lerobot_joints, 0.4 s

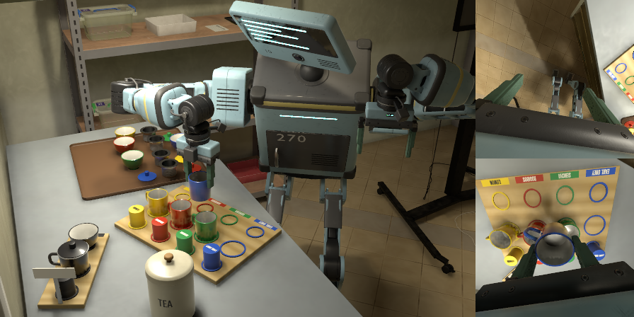R joints -44 117 91 124 103 -97 -97, 420 -279 939, -1 0 -100, 36 93 0, 61. L joints 149 48 -82 119 -60 105 -104, 392 202 1058, 0 0 -100, 0 -100 0, 110. Torso joints 326. Base. Camera 1619 42 1654, -87 -16 -46, -17 98 0
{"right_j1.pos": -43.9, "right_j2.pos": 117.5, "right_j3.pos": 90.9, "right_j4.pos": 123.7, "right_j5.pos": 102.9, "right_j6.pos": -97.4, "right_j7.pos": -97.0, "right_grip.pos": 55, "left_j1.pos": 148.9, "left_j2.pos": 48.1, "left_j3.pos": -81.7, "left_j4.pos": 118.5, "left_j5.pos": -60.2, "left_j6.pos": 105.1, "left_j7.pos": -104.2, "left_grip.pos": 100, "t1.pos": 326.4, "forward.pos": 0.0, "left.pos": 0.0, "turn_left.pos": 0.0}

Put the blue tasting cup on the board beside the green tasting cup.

{"right_j1.pos": -44.5, "right_j2.pos": 135.6, "right_j3.pos": 89.4, "right_j4.pos": 109.2, "right_j5.pos": 102.1, "right_j6.pos": -95.0, "right_j7.pos": -120.9, "right_grip.pos": 46, "left_j1.pos": 148.7, "left_j2.pos": 48.2, "left_j3.pos": -81.8, "left_j4.pos": 118.7, "left_j5.pos": -60.4, "left_j6.pos": 104.9, "left_j7.pos": -104.2, "left_grip.pos": 100, "t1.pos": 328.2, "forward.pos": 0.0, "left.pos": 0.1, "turn_left.pos": 0.0}
